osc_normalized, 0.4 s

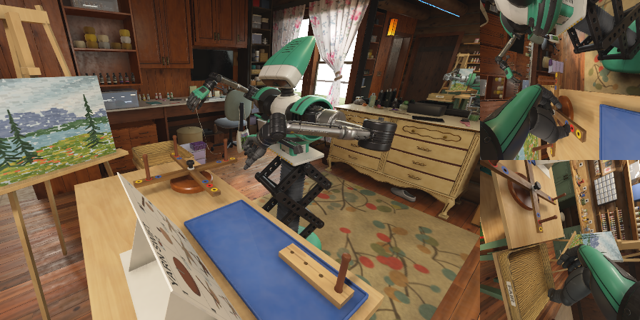R 439 -391 279, 37 -34 -87, 69 72 1, 53, tips 15 13 124, 21 80 126, 4 81 125, -12 81 122, -27 83 109. L 391 296 192, 49 -25 -83, 47 89 0, 23, tips 15 -21 125, 15 -73 125, 7 -43 74, -10 -40 66, -22 -39 60. Base. Camera 707 1015 536, -34 -86 -39, -93 37 1

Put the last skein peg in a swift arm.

[0.000, 0.000, 0.000, 0.000, 0.000, 0.000, -0.10, 0.000, 0.000, 0.000, 0.000, 0.000, 0.000, 0.000, 0.000, 0.000, 0.000, 0.000, 0.000, 0.000, 0.000, 0.000, -0.034, 0.603, -0.009, 0.003, 0.006, 0.335, 0.52, 0.000, 0.000, 0.000, 0.000, 0.000, 0.000, 0.000, 0.000, 0.000, 0.000, 0.000, 0.000, 0.000, 0.000, 0.000, 0.000, 0.000, 0.000]
